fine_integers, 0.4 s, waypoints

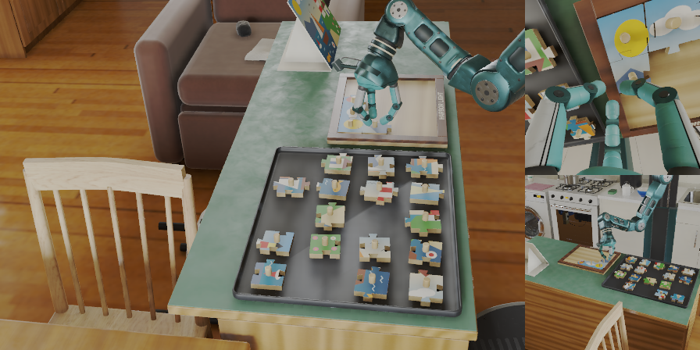R 423 -273 69, 0 0 -100, -83 -56 0, 22, tips 0 -19 152, 17 10 152, -17 10 152. Base. Camera 618 1096 879, 5 -82 -57, -100 0 -7
42252,-27252,6860,27758,-14710,47,2243,0,-1933,15195,1715,990,15215,-1682,971,15188,0,0,0

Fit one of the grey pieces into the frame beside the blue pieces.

42213,-15912,6381,28848,-12460,45,2213,0,-1894,15198,1749,952,15210,-1675,1009,15185,-1,0,-4
